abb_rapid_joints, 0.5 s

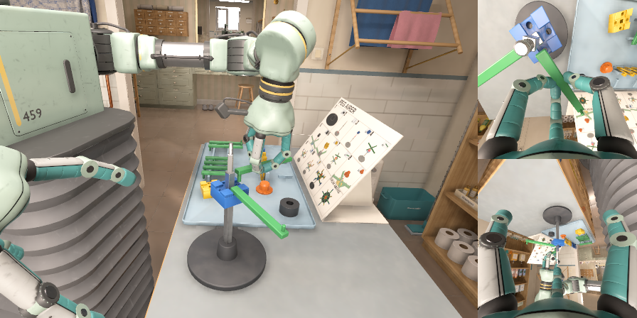R joints 77 81 -64 137 -94 79 80, 349 -234 268, 18 55 -81, -70 65 29, 142, tips 0 -82 147, 71 41 146, -71 41 146. L joints 90 21 -81 92 -136 134 160, 490 91 223, -11 9 -99, -74 66 14, 8, tips 0 19 146, 5 -7 141, -6 -7 142. Torso joints 427. Base. Camera 553 -399 471, -19 88 -43, 97 24 5
T_ROB_R: MoveAbsJ [77.2,80.5,-63.8,136.6,-94.0,78.8,80.4], vmax, fine, tool0;
T_ROB_R: g_MoveTo 142.1;
T_ROB_R: Set_thumb [0.0,-82.2,146.7];
T_ROB_R: Set_index [71.5,41.2,146.5];
T_ROB_R: Set_middle [-71.4,41.3,146.2];
T_ROB_L: MoveAbsJ [89.8,21.1,-80.9,91.9,-135.8,134.2,160.2], vmax, fine, tool0;
T_ROB_L: g_MoveTo 8.2;
T_ROB_L: Set_thumb [0.0,18.6,145.9];
T_ROB_L: Set_index [5.1,-6.9,141.2];
T_ROB_L: Set_middle [-5.9,-6.9,141.6];
Set_torso [427.3];
Set_base [0.0,0.0,0.0];

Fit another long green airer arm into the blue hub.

T_ROB_R: Set_thumb [0.0,-82.9,146.7];
T_ROB_R: Set_index [71.3,40.5,146.4];
T_ROB_R: Set_middle [-71.3,41.3,146.2];
T_ROB_L: MoveAbsJ [89.8,21.4,-80.9,92.1,-135.7,134.2,160.1], vmax, fine, tool0;
T_ROB_L: g_MoveTo 7.8;
T_ROB_L: Set_thumb [0.0,-6.2,131.9];
T_ROB_L: Set_index [-13.1,7.4,125.6];
T_ROB_L: Set_middle [12.9,7.4,124.9];
